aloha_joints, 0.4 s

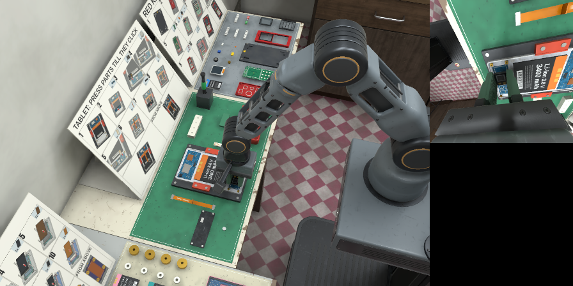R joints -9 36 116 0 28 -82, 457 64 44, 0 0 -100, 100 1 0, 21. Torso joints 522. Base. Camera 294 742 1121, 19 -57 -80, -96 -30 -1
[-0.159, 0.637, 2.025, 0.003, 0.481, -1.429, 0.22, 0.522, 0.000, 0.000, 0.000]

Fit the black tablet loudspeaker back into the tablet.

[-0.159, 0.667, 2.018, 0.004, 0.457, -1.429, 0.18, 0.522, 0.000, 0.000, 0.000]
